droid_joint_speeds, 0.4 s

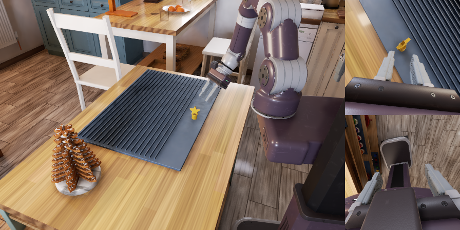R joints -21 -16 20 134 0 43 21, 257 -111 274, 0 0 -100, 0 -100 0, 94. L joints 14 35 32 95 -50 48 -22, 333 389 103, -38 48 -79, 78 62 1, 35. Torso joints 741. Base. Camera -619 405 693, 80 11 -59, 14 -99 1

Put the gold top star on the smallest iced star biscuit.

[0.00, 0.00, 0.00, 0.00, 0.00, 0.00, 0.00, 0.00, -0.05, -0.20, 0.18, 0.21, -0.43, -0.19, 0.12, 0.63, 0.000, 0.000, 0.000, 0.000]
